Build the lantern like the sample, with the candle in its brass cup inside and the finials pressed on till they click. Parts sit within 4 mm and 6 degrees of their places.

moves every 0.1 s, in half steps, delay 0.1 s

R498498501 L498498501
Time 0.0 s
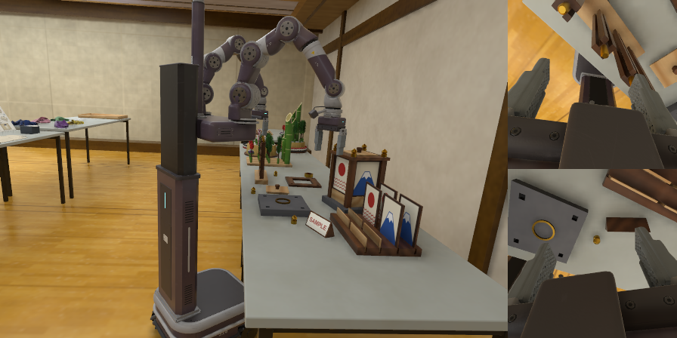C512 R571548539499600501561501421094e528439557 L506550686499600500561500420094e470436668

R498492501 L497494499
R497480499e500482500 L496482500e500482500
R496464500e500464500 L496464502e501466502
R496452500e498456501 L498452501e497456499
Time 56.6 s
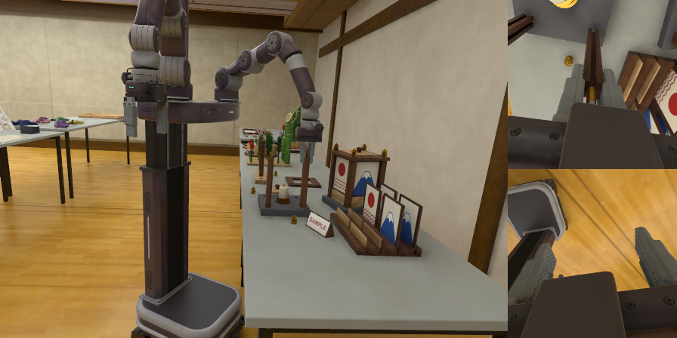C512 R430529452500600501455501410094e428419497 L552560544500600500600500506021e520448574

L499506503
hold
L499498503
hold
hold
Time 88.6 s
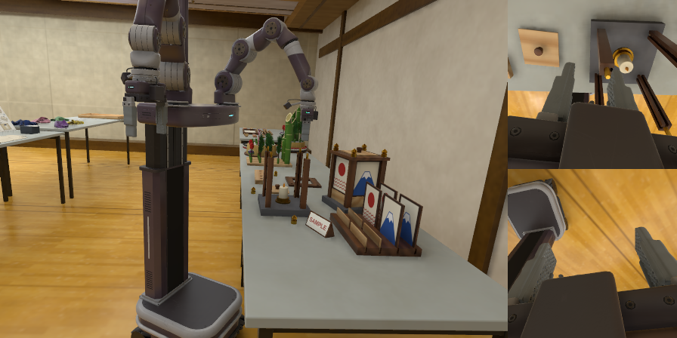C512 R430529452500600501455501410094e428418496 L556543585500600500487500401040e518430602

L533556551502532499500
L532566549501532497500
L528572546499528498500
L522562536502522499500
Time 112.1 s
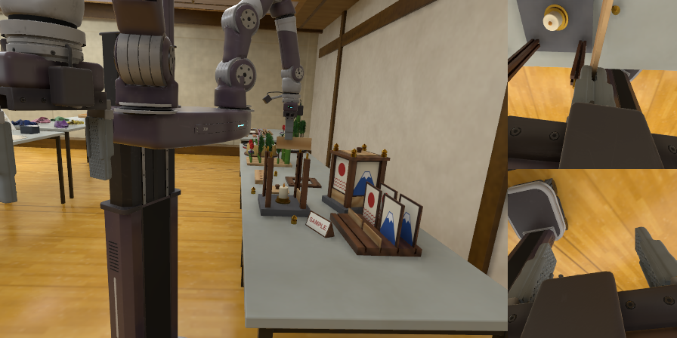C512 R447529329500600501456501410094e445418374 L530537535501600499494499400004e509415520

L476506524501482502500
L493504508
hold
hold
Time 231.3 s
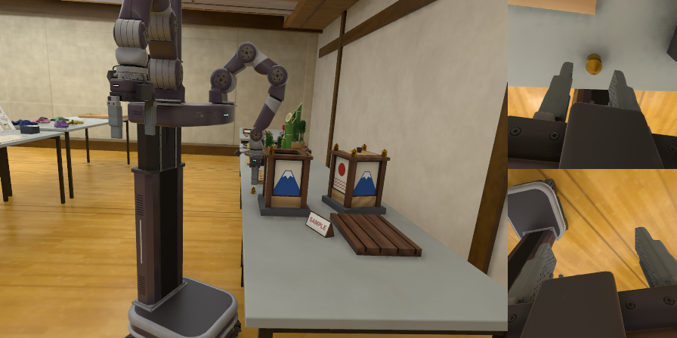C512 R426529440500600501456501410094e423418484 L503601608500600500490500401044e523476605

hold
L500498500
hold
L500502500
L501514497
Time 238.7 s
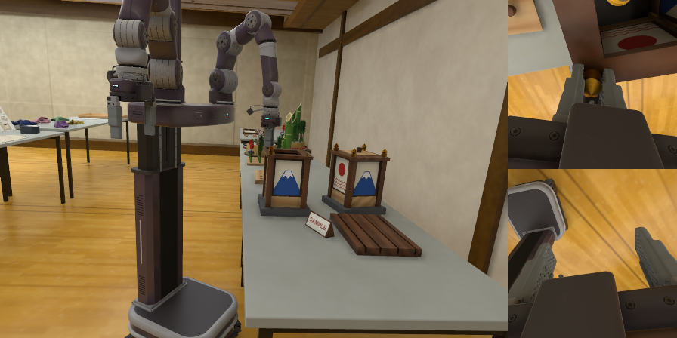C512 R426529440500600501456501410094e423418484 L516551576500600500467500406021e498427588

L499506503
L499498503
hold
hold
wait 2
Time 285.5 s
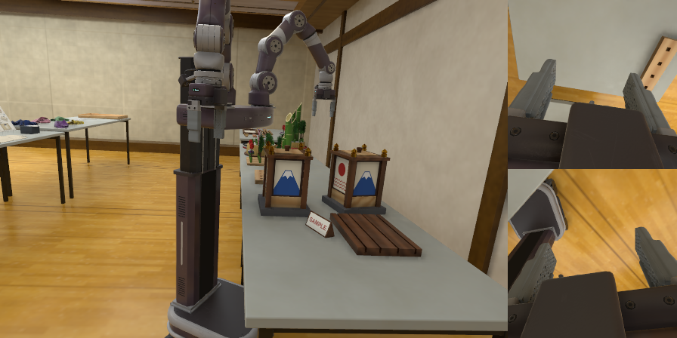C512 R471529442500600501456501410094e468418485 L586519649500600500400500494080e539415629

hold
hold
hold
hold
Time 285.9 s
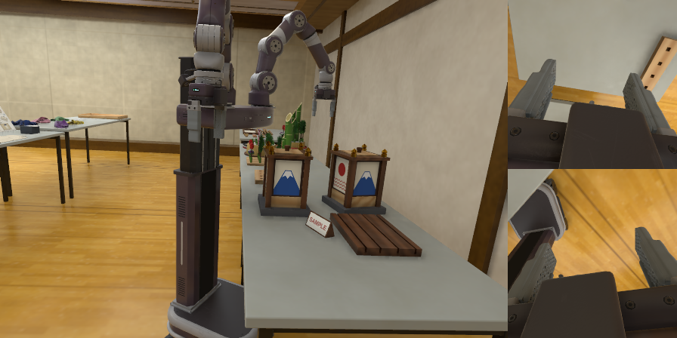C512 R471529442500600501456501410094e468418485 L586519649500600500400500494080e539415629

hold
hold
hold
hold
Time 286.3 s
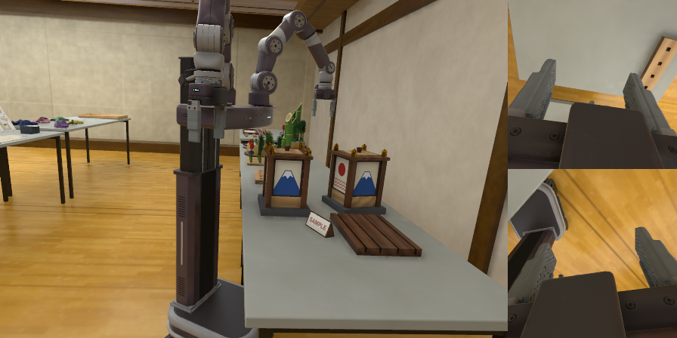C512 R471529442500600501456501410094e468418485 L586519649500600500400500494080e539415629

done
